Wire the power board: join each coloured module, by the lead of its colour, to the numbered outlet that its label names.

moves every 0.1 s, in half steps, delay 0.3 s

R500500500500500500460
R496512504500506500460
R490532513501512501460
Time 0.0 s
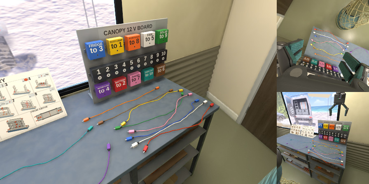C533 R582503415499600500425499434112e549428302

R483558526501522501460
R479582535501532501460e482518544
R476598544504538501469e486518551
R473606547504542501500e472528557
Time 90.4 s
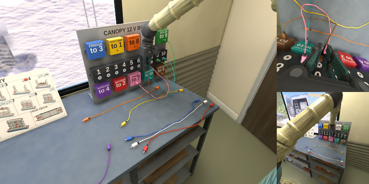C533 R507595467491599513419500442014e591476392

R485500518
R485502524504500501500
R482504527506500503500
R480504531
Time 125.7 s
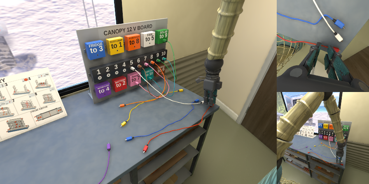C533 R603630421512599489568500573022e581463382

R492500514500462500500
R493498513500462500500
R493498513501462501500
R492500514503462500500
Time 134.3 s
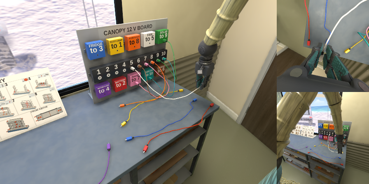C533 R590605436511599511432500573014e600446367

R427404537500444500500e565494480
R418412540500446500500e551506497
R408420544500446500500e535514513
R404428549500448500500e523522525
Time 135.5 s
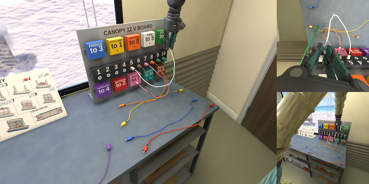C533 R540559467495599514408500462014e617456376

R476506530501482501500e489532528
R492502509e497512509
Re500502500
hold
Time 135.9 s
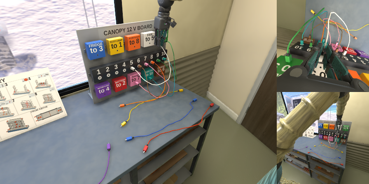C533 R530560478491599512418500442014e611466385

hold
hold
hold
hold
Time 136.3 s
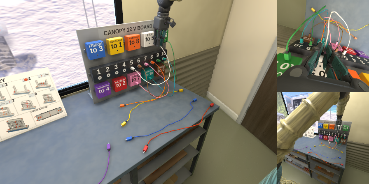C533 R530560478491599513418500442014e611466385

hold
hold
R487502504
R476502510
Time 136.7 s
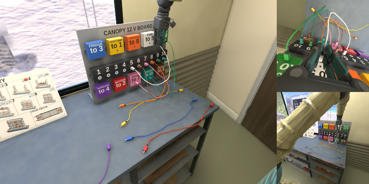C533 R530560478491599513418500442014e611466385

R472502514
R475502514503500500500
R483500514
R489498514503500503500
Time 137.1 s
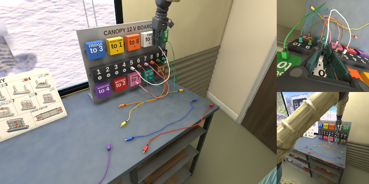C533 R526561480491599512418500442014e607468387

R489500517503500503500
R486500523
R483502526506502503500
R482502530
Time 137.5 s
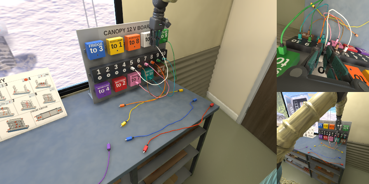C533 R524561482490599513419500442014e604469388

R483502528
R483502523
hold
hold
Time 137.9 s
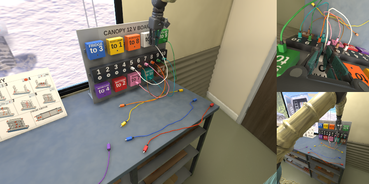C533 R523561484491599512419500442014e602471389

R493502510504500501500
R499500499501500501500e517494497
R501500496
R501500496500500500500
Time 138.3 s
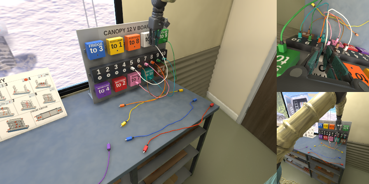C533 R523561484491599512419500442014e602470389

hold
hold
R501500496499500501512
R501500496
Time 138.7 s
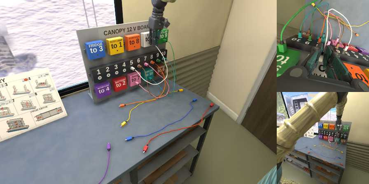C533 R523561484491599513419500442014e603470388

R500498497500500500500
R496498499
hold
hold
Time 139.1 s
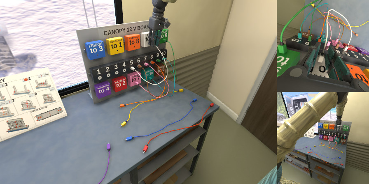C533 R524561483491599512419500442026e604470388

hold
R506476489
R507454473500498500500
R495438442500488500500
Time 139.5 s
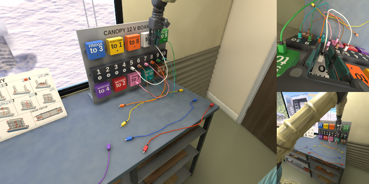C533 R523561483491599512418500442026e604470388

R481438414500480500500
R463450396500472500500e532458462
R451468387500464500500e528470469
R441498389499458499500e515482482
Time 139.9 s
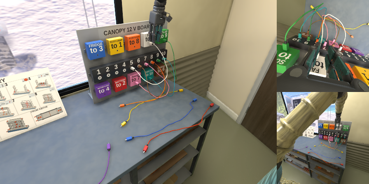C533 R523550472490599512423500436026e609462382

R437528396499454499500e503496497
R434562416499452499500e487514516
R436588437500454500500e475532531
R442608459499460501500
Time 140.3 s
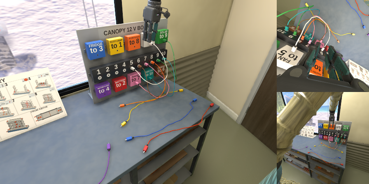C533 R511549449487599509445500416026e613457377

R449618475499464501500
R452622483499466501500
R450622485500466500500e452566548
R452622486500466500500e452572548
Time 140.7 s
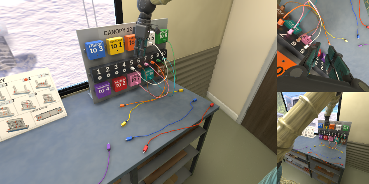C533 R499570439485599504473500404026e605465385

R453622488500466500500e448572544
R456622488501468501500e445572538
R456620488501468501500e445576536
R459618487501468501500e448578533
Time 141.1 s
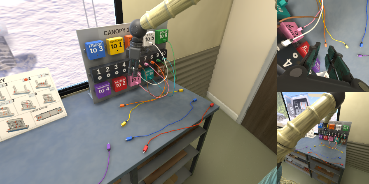C533 R489596436485599500498500400026e594479394

R463612489501470501500e451576530
R473596490500476500500
R483576494500482500500
R491544497500488503500
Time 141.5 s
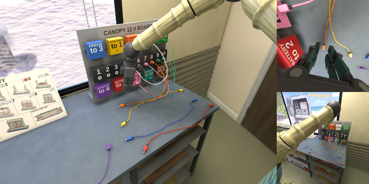C533 R480621433485599497522500402026e582495401

hold
R500500500
hold
hold
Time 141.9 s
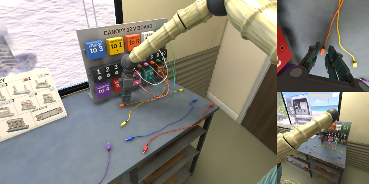C533 R478631433485599495531500405026e579502404

hold
hold
R500516494
R500532492
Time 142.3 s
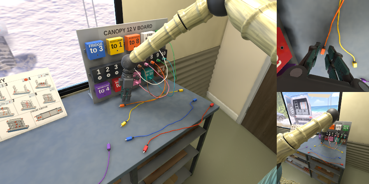C533 R478631433485599495531500405026e579503404

R499540493
R499536496
R500530497
R500522497
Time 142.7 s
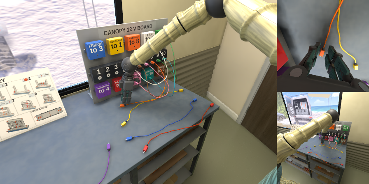C533 R478637432485599495530500405026e577505404

R499514499
hold
R499504499500500500474
hold
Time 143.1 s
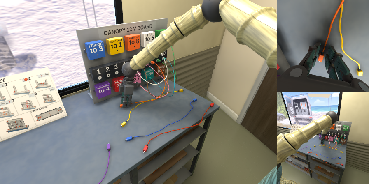C533 R478641432485599495530500405026e575508405

hold
R500504500
hold
hold
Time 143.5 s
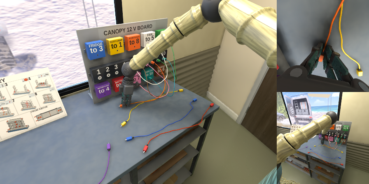C533 R478641431485599495530500405014e575508405

R503484494500508500500e507484496
R508458489500518500500e513458487
R514426483500528500500e520428477
R523404480500536500500e527412470
R528392486500542500500e531404463
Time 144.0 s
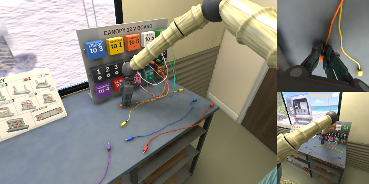C533 R478640431485599495526500404014e576504403

R533388498499546499500e535406459
R537388511499548499500e537412457
R541390521499546499500
R544394532499546499500
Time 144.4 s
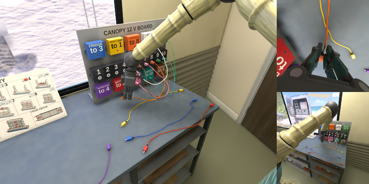C533 R484619428483599501498500400014e583484396

R544398541499546499500
R544400549499546499500e538448464
R544402552500544500500
R546404553500544500500
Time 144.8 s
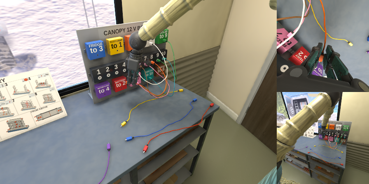C533 R493596434485599506464500407014e591468387

R541408555500542500500
R533414558500540500500
R524426561500536497500e496484484
R509450559500526497500
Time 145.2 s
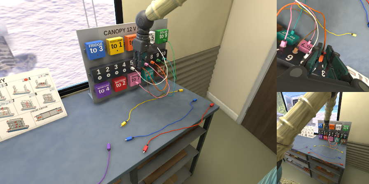C533 R503575445487599510436499423014e598459380

R493476552501516499500
R492492531500508500500
R496498510
hold
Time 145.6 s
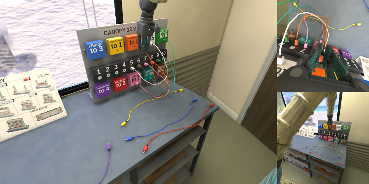C533 R506562458490599512420500440014e595458379

R500498497503500500500
hold
hold
hold
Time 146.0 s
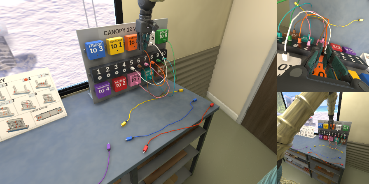C533 R506561460491599513418500442014e594458379

hold
hold
R487500507
R477500514
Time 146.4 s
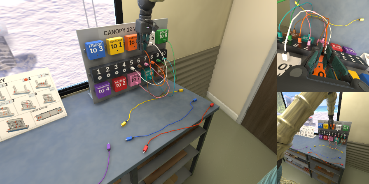C533 R505561460491599513418500442014e594458379

R476502519
R480502517501500501500
R485498516
R487498513503500503500
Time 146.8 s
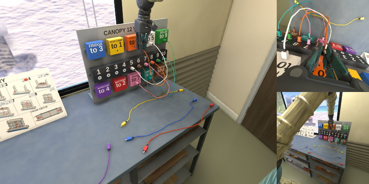C533 R502561463491599513418500442014e590460380

R486500517
R483504523
R482504527506500503500
R480504531
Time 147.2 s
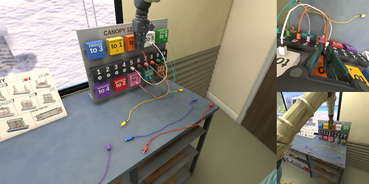C533 R500561465490599514418500442014e588462382

R482504530
hold
R483506526509502506500
hold
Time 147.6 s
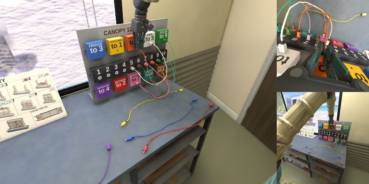C533 R499561466491599513419500442014e586464383

R483506526
R485506524
R492504511504500504500
R500500500501500501500e514494497
R501500496500500500500e513496499
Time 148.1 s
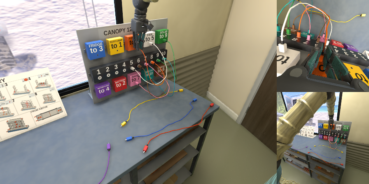C533 R499561466491599513419500442014e586463383

hold
hold
R500500497500500500512
hold
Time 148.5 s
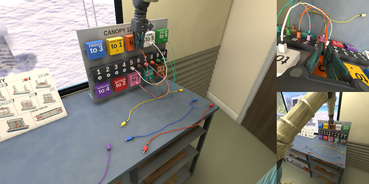C533 R499561466491599513419500442014e588463382

R500500497
hold
hold
hold
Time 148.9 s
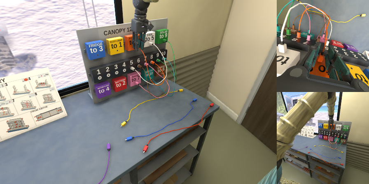C533 R499561466491599513419500442026e588463382

Re510506507
Re526520520
Re537530528
Re540536531
Re538538529
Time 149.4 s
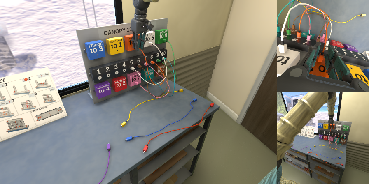C533 R499561466491599513419500442026e590464384

Re537540528
Re536542530
R504490496e533530521
R510470487e528504503
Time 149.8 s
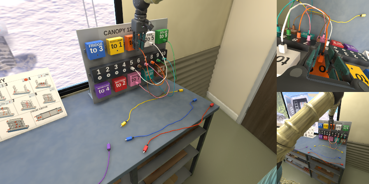C533 R499561466491599513419500442026e599472390

R520456466e538480484
R535450436e559464471
R538468411500502500500e566460467
R521504394500506500500e549466470
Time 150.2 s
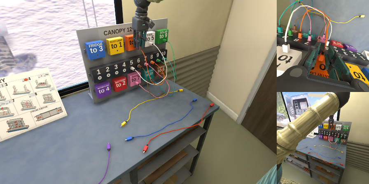C533 R502556463491599513419500442026e606474391

R498540388499508499500
R477558390497508500500
R465564396497510500500e473478487
R460566398497510500500e456480490
